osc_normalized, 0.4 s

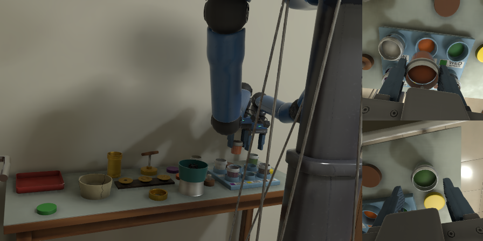R 629 -174 88, 0 0 -100, 23 -97 0, 66. L 504 -35 136, 0 0 -100, 16 -99 0, 53. Base. Camera -794 512 488, 96 -22 -19, -21 -97 8

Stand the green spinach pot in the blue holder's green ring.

[0.016, -0.025, -0.045, 0.000, 0.000, 0.000, -0.39, 0.018, -0.053, -0.088, 0.011, 0.003, -0.001, 0.00, 0.000, 0.000, 0.000]
